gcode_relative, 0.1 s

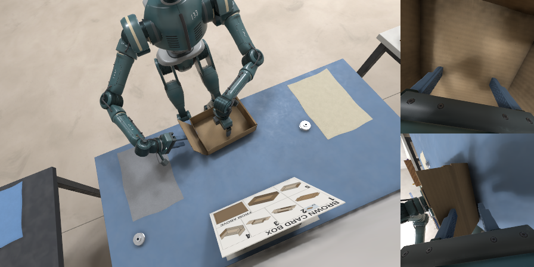R 514 -205 860, -3 82 -58, 4 -58 -82, 45. L 498 9 795, 0 0 -100, 100 6 0, 99. Base. Camera 945 -193 1776, -43 7 -90, 40 91 -11

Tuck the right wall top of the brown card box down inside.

T1 G91 G1 X-0.5 Y6.9 Z0.1
T2 G91 G1 X0.0 Y0.0 Z0.0 A0.0 B0.0 C0.0 S99.6
